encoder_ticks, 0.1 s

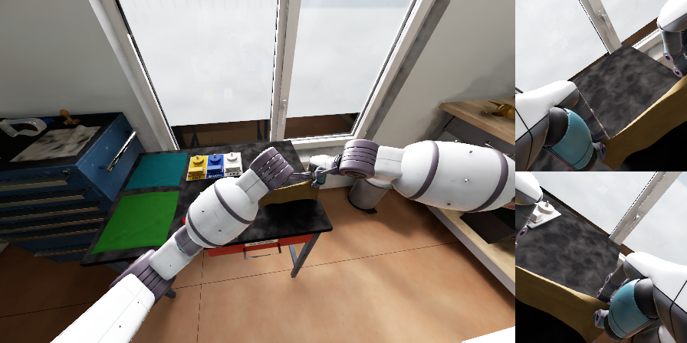R joints 82 75 -73 130 41 -65 65, 603 -310 914, 0 0 -100, 100 -2 0, 0, tips 22 53 150, 30 72 153, 6 66 152. L joints 62 9 -54 117 6 -109 55, 606 -121 914, 0 1 -100, -100 3 0, 0, tips 16 -48 151, 26 -63 155, 7 -68 151. Torso joints 465. Base. Head -10 45. Camera 204 -14 1427, 70 -12 -71, -17 -99 0
2985,2899,1212,3523,2514,1305,2787,0,22,53,150,30,72,153,6,66,152,2751,2150,1430,3378,2119,808,2674,0,16,-48,151,26,-63,155,7,-68,151,465,0,0,2048,1935,2561

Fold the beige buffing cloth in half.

2989,2887,1213,3505,2519,1306,2778,0,24,70,143,29,61,149,6,61,150,2772,2160,1419,3361,2143,823,2690,0,24,-68,143,29,-43,146,7,-66,151,465,0,0,2048,1937,2560
